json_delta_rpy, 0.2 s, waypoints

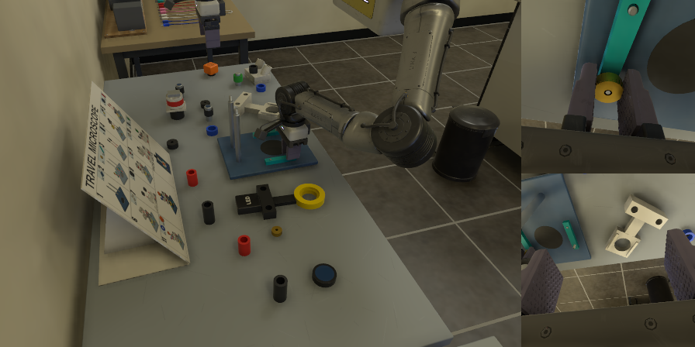R 489 -84 296, 0 0 -100, 0 -100 0, 94. L 327 186 44, 0 -1 -100, 7 -100 1, 23. Base. Camera 645 1016 694, -21 -74 -64, -96 27 -1

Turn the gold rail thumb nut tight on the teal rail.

{"right": {"position": {"x": -0.1, "y": 0.3, "z": 0.0}}, "left": {"position": {"x": 0.0, "y": -0.1, "z": 0.0}, "rotation": {"roll": 0.5, "pitch": -0.1, "yaw": -11.5}, "grip": 0.21}, "base": {"forward": 0.0, "left": 0.1, "turn_left": 0.0}}
